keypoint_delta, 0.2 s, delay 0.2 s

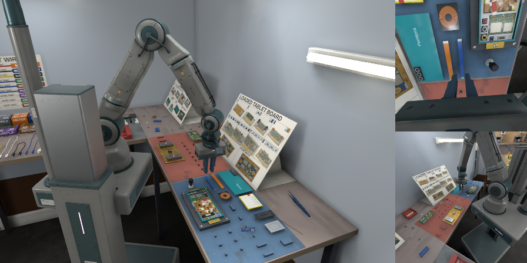R 42 580 916, -5 99 11, -93 0 -37, 16. Base. Camera 636, 0 41 91, 100 0 0

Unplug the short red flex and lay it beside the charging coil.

R489506383483488546483488546
